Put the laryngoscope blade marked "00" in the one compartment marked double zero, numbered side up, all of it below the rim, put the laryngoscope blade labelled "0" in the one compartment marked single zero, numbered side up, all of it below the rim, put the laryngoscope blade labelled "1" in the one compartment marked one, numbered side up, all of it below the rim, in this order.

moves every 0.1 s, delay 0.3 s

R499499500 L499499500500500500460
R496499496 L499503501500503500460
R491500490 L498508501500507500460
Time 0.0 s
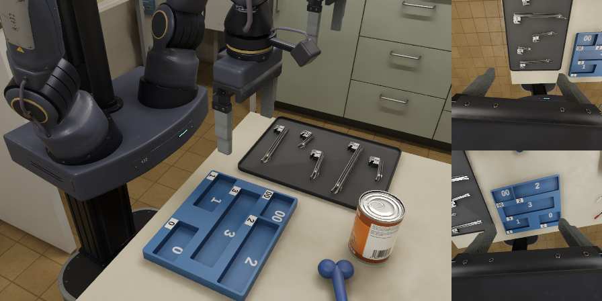C536 R506590382500600500442500418110e430519398 L549580454500600500442500418110e500517515

R483500479 L498518501500515500460
R475499466 L498527501500524500460
R469499457 L498536501500530500460
R467500454 L498539501500533500460
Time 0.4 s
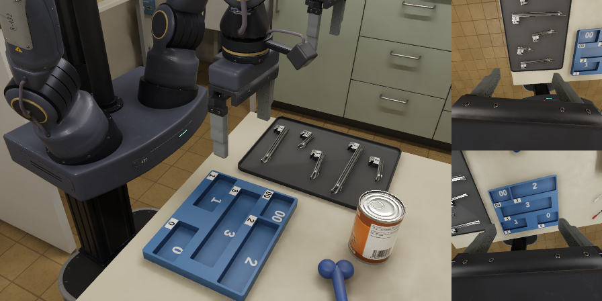C536 R504590379500600500442500418110e429519398 L549583454500600500437500423085e500517515

R467499454 L498540502500534500471
R466499452 L498542502499536500500
R466499454 L497541501499535500500
R466500454 L498541502500535499500
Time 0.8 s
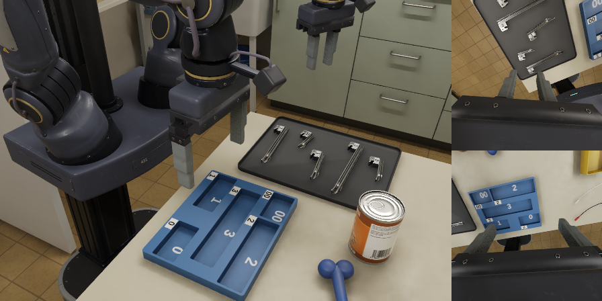C536 R490590359500600500442500418110e421519394 L548600454500600501407500463020e504519515

R467499454 L498541502500535499500
R467499454 L498540502500534500500
R467499455 L498540501499534500500
R469500458 L498537501499532500500
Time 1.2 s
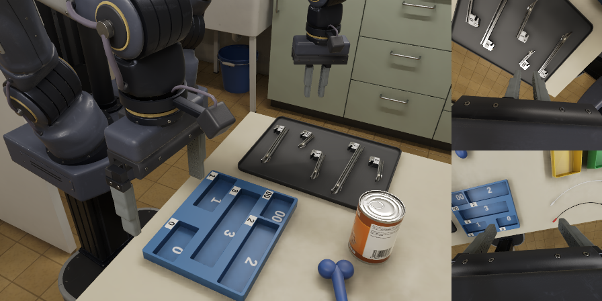C536 R476590339500600500442500418110e417520391 L548618455500600500401500513020e510522512

R475500466 L498531502500527500500
R482499477 L498521502500519500500
R491499488 L499511501500510500500
R496499496
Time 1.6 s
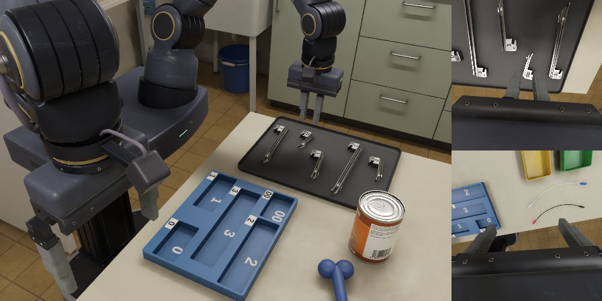C536 R463590322500600500442500418110e417523385 L547634455500600500416500555020e518527509

hold
hold
hold
hold
R499499501
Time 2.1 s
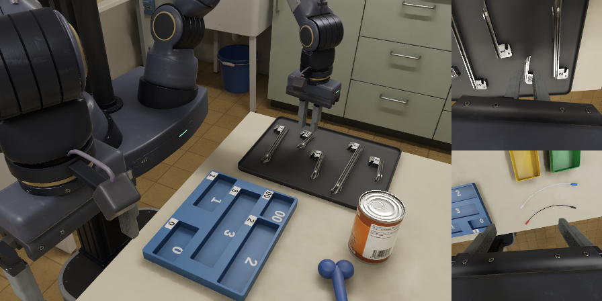C536 R461590319500600500442500418110e418524384 L547636455499600500422499562020e519528509

R499498502 L499499502
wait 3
L500507501
L501514501499501499500
L500519501
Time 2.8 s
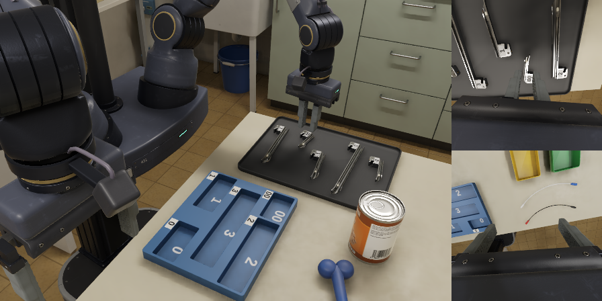C536 R461590319500600500442500418110e417524384 L547636455499600500422499562020e519528509

L500519501
L500516501
L500513501
L499509501
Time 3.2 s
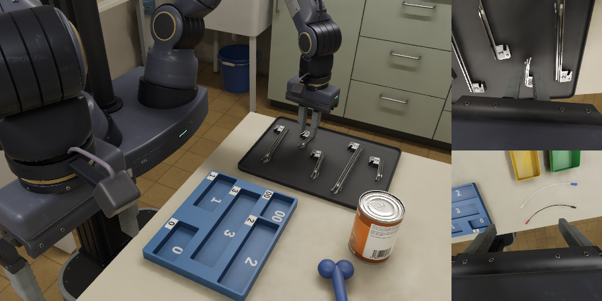C536 R461590319500600500442500418110e417524384 L547642455500600500422500563020e522530507

L499505501
hold
L500500501
L500500500500500500487
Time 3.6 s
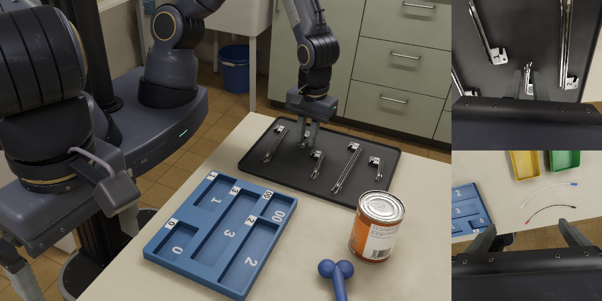C536 R461590319500600500442500418110e417524384 L547648455500600499422500563020e524532505

hold
hold
L499499501
hold
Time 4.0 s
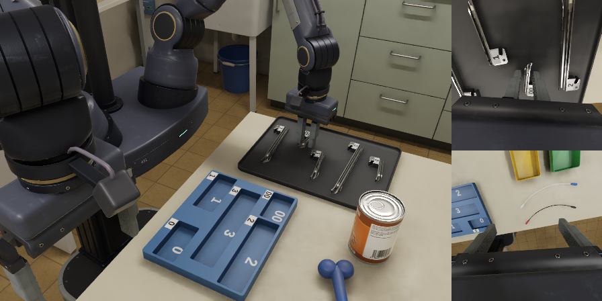C536 R461590319500600500442500418110e417524384 L547648455500600500422500563020e524532505

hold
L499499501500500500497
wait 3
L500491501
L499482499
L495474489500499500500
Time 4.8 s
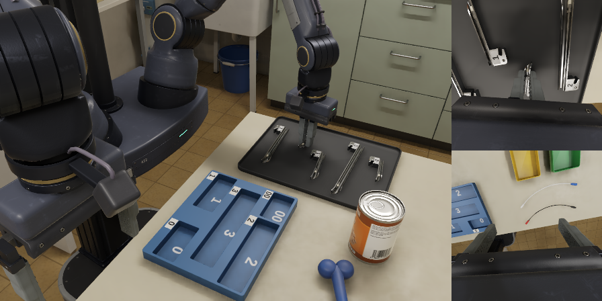C536 R461590319500600500442500418110e417524384 L547648455500600500422500563008e524532505

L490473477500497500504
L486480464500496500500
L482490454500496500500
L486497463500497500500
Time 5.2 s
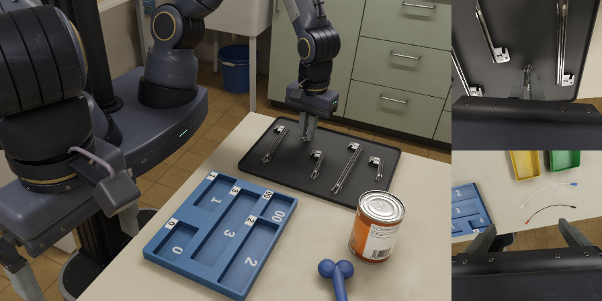C536 R461590319500600500442500418110e417524384 L546642454500600500422500562009e522530506

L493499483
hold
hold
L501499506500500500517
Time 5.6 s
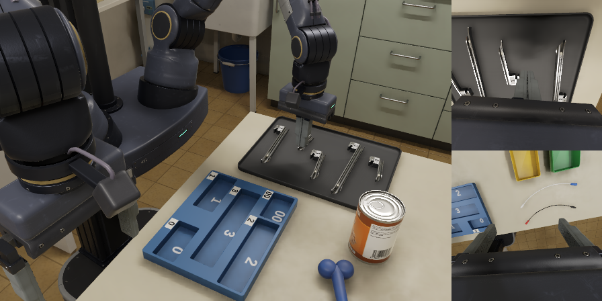C536 R461590319500600500442500418110e417524384 L540636437500600500418500558000e520530496

L503500511
L507500520500501500500
L510500528500502500500
L511500531500502500500
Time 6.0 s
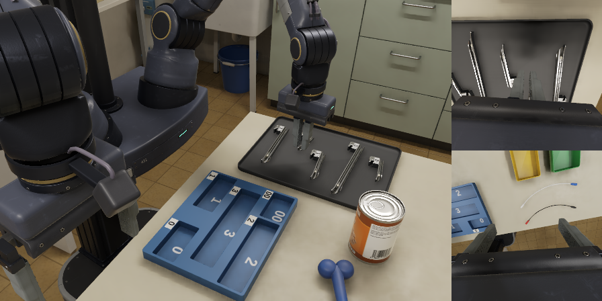C536 R461590319500600500442500418110e417524384 L540636438500600500418500558020e520530497

L510500530500502500500
L507500521
L505500513
L502500507
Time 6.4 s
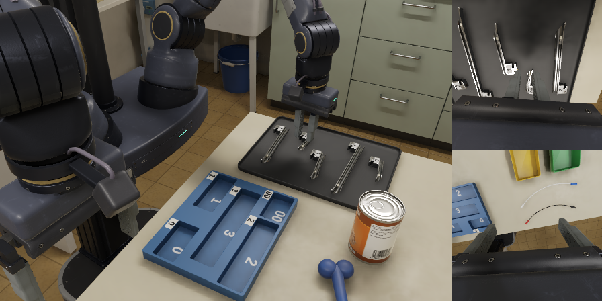C536 R461590319500600500442500418110e417524384 L545636449500600500420500560020e520528505

L500499503
hold
hold
L499507500
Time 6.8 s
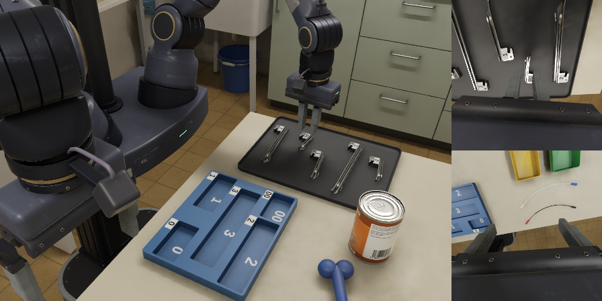C536 R461590319500600500442500418110e417524384 L547637453500600500420500560020e519528508

L500514500
L500518501
L500518501
L499517500
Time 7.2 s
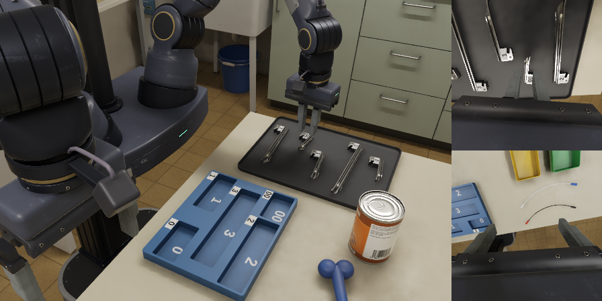C536 R461590319500600500442500418110e417524384 L547639453500600500420500560020e521529506

L499513500
L500508501
L500505501
hold
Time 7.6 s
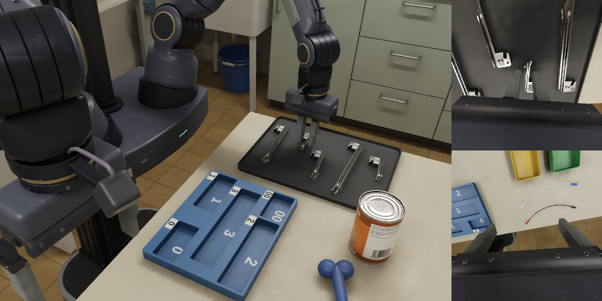C536 R461590319500600500442500418110e417524384 L547647453500600500420500560020e524532503

hold
hold
L499499501500500500487
hold
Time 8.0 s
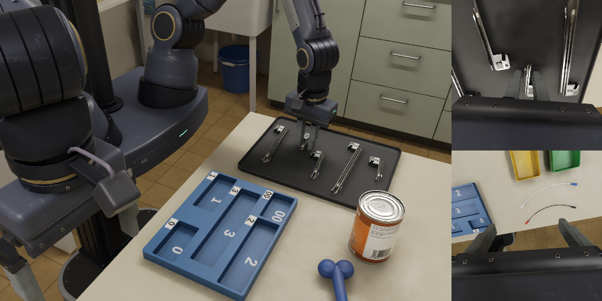C536 R461590319500600500442500418110e417524384 L547648453500600500420500560020e524533503

hold
hold
hold
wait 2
L500499501500500500497
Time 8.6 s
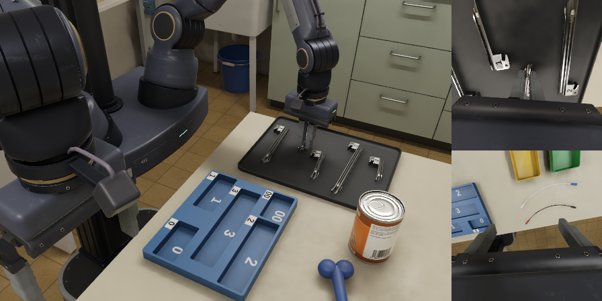C536 R461590319500600500442500418110e417524384 L547648453500600500420500560008e524533503

hold
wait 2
L499491501
L499482499
L495474490500499500500
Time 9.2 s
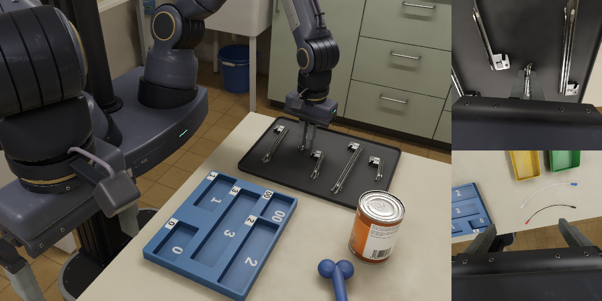C536 R461590319500600500442500418110e417524384 L547648453500600500420500560008e524533503

L491472478500497500500
L485480464500497500500
L482490455500497500500
L481497452500497500500
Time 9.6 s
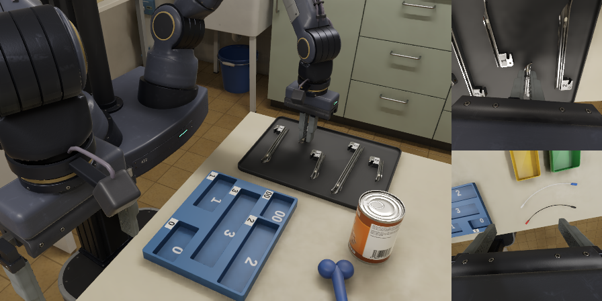C536 R461590319500600500442500418110e417524384 L546640450500600500419500559008e522530504

L480498450499496500500
L480499450499496500500
L480500451500497500500
L480501451500497500500
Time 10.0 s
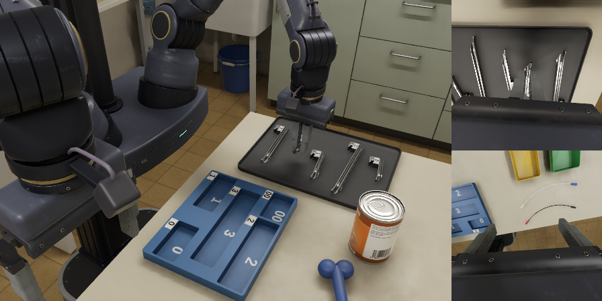C536 R461590319500600500442500418110e417524384 L537636429500600500416500555008e520532490

L481503451499497500500
L482507455499497500500
L485511462499497500500
L489511474
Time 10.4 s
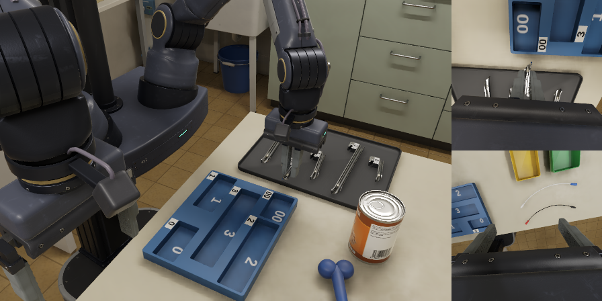C536 R461590319500600500442500418110e417524384 L529637408500600500414500551008e517538474

L494509484499499500500
L497505493
hold
hold
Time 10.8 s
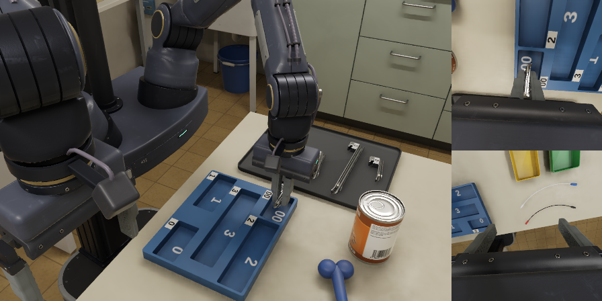C536 R461590319500600500442500418110e417524384 L524641396500600500412500548008e515544464

hold
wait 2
L500501502501499500500
L500503502
L500504501
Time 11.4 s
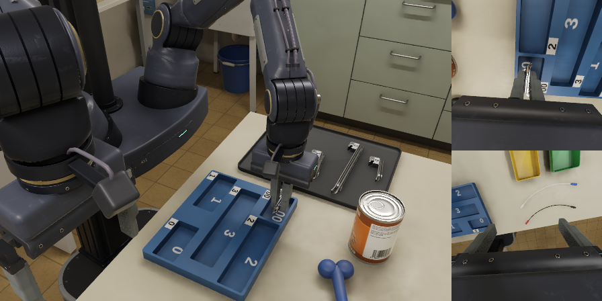C536 R461590319500600500442500418110e417524384 L524642395500600499412500548008e515544463

L500505501
L500505502
L500506502
L500505501
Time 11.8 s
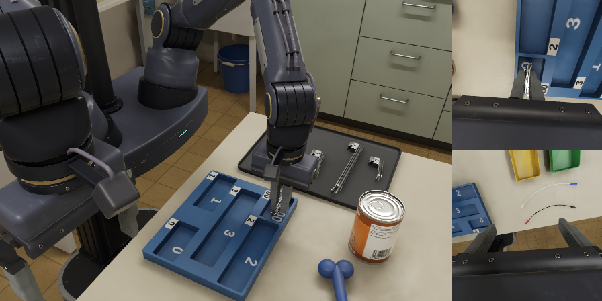C536 R461590319500600500442500418110e417524384 L524644395500600500412500547008e515545462

L499505501
L499505501
L499504502500500499503
L500502502
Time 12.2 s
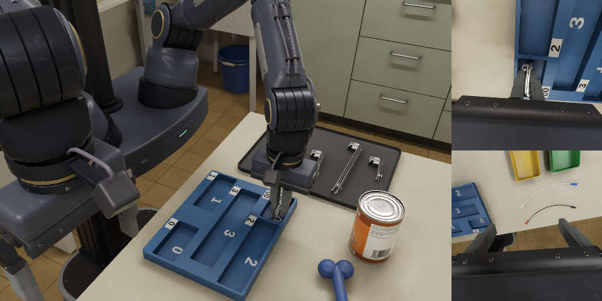C536 R461590319500600500442500418110e417524384 L524646395500600500412499547008e515547461

hold
hold
hold
hold
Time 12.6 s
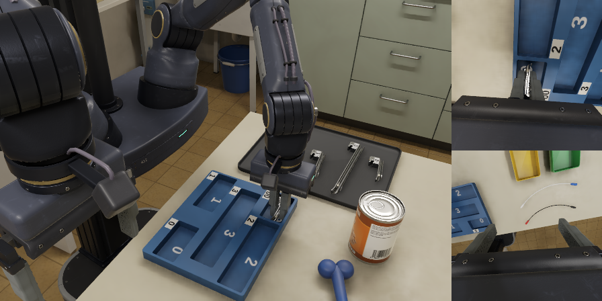C536 R461590319500600500442500418110e417524384 L524648395501600500412500547011e515547461

hold
L499493501
L500487501
L500480501
L502477503500500500510
L514478509
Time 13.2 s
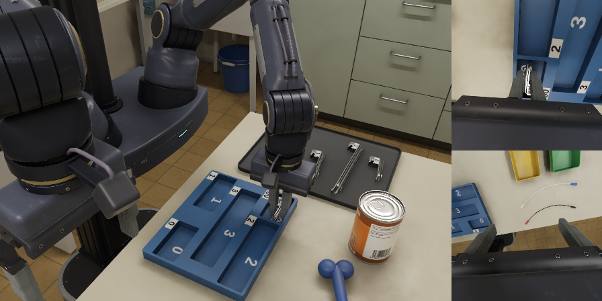C536 R461590319500600500442500418110e417524384 L524645395500600500412500547011e515546462

L529483517500499500500
L541491524500497501500
L546495527
L549499528500497500500
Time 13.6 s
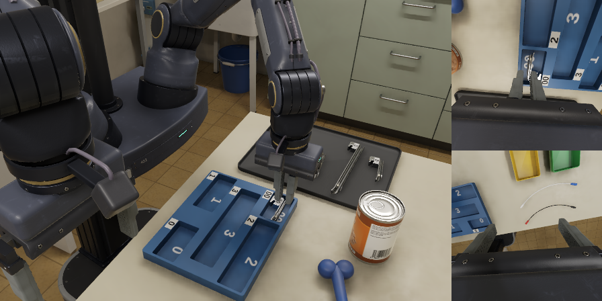C536 R461590319500600500442500418110e417524384 L530637398501600500412500547015e516542467

L549499527499497500500
L549500528
L548500528500498500500
L547500528500497499500
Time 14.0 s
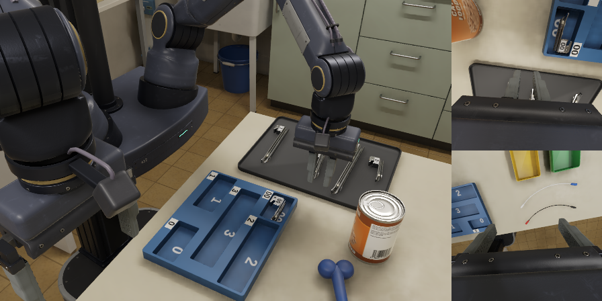C536 R461590319500600500442500418110e417524384 L550636409500600500410500543021e524544475

L547500527500497499500
L546500527500498500500
L540500523500498500500
L529499518
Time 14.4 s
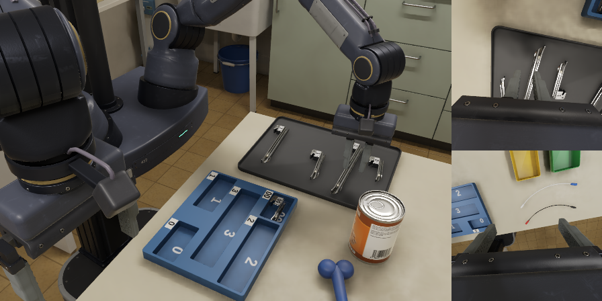C536 R461590319500600500442500418110e417524384 L567636419500600500408500540021e529546480

L518499511500499500500
L509500506
hold
hold
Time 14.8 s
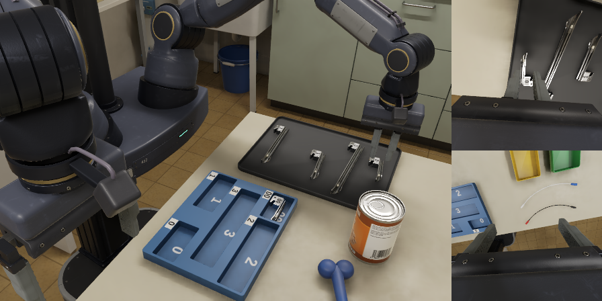C536 R461590319500600500442500418110e417524384 L583636427499600500407499538021e535552484

L499506501500499499500
L500513501
L500518501
L500518501500500499500
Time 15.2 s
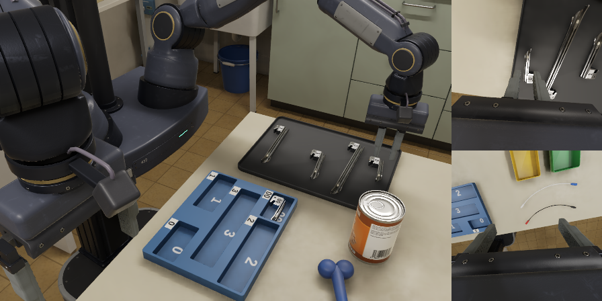C536 R461590319500600500442500418110e417524384 L584637428499600500407499537021e535553484

L499517501
L499512501
L499509501
L499505501
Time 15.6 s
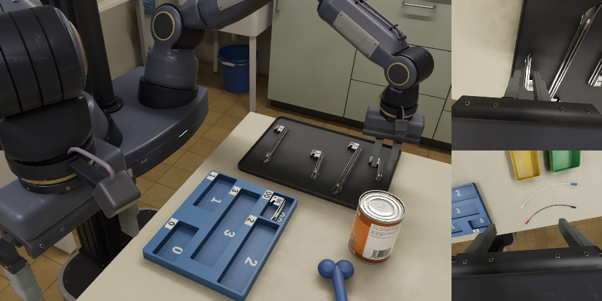C536 R461590319500600500442500418110e417524384 L584644428500600500407500537021e536555483

hold
hold
L500499501500500500486
hold
